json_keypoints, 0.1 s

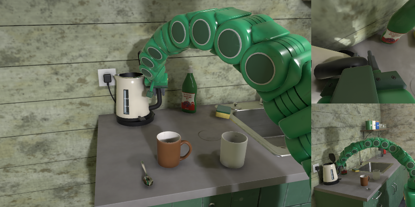R 897 -83 131, 52 -43 -74, -61 -79 3, 28. Camera 0 446 466, 81 -46 -35, -50 -87 -2
{"arm": {"points": [835.1, -30.5, 219.2, 911.8, -63.6, 129.9, 882.4, -101.5, 131.5]}}

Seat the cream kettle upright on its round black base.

{"arm": {"points": [839.8, -27.4, 228.5, 906.5, -72.3, 138.8, 894.1, -88.3, 139.9]}}
